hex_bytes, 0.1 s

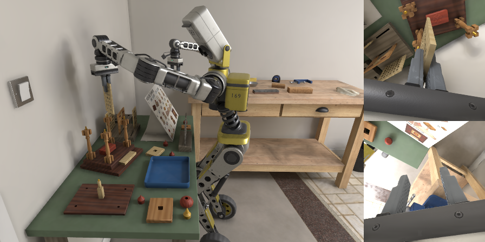R -45 324 1575, 0 100 1, -67 0 74, 46. L -351 280 1050, 0 100 0, -73 0 -68, 5. Base. Camera 633, 0 39 92, 100 0 0

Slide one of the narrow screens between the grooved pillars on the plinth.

80080080080080080093D88593A80380E7FD6A7FEE800800800
